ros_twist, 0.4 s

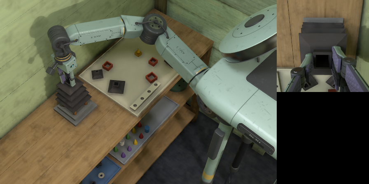R 731 306 960, 0 0 -100, 99 10 0, 29. Base. Camera -179 793 2247, 42 -41 -81, -70 -71 -1

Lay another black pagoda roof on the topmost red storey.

twist: {linear: {x: 0.000, y: 0.000, z: -0.007}, angular: {x: 0.00, y: 0.00, z: 0.00}}
gripper: {position: 0.020}
cmd_vel: {linear: {x: 0.000, y: 0.000}, angular: {z: 0.000}}
